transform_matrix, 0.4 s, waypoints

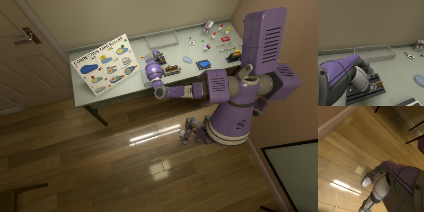R 76 -242 410, 48 19 -86, -87 -1 -49, 96, tips 15 -12 123, 21 106 124, 4 106 125, -13 107 122. L 557 386 887, 11 -56 -82, -98 -20 0, 18, tips 15 -30 124, 24 -63 126, 6 -63 125, -10 -41 66. Base. Camera -296 549 1917, 37 -9 -93, -11 -99 5
right matrix: 0.099 -0.871 0.481 0.076 -0.982 -0.007 0.190 -0.242 -0.162 -0.491 -0.856 0.410; gripper: 0.096; thumb: 0.015 -0.012 0.123; index: 0.021 0.106 0.124; middle: 0.004 0.106 0.125; ring: -0.013 0.107 0.122
left matrix: 0.164 -0.980 0.110 0.557 -0.804 -0.197 -0.562 0.386 0.572 0.003 -0.820 0.887; gripper: 0.018; thumb: 0.015 -0.030 0.124; index: 0.024 -0.063 0.126; middle: 0.006 -0.063 0.125; ring: -0.010 -0.041 0.066
base: 0.000 0.000 0.000

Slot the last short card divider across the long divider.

right matrix: 0.099 -0.871 0.481 0.076 -0.982 -0.007 0.190 -0.242 -0.163 -0.491 -0.856 0.410
left matrix: 0.164 -0.980 0.112 0.563 -0.804 -0.198 -0.560 0.371 0.571 0.001 -0.821 0.853; thumb: 0.015 -0.030 0.125; ring: -0.010 -0.040 0.066
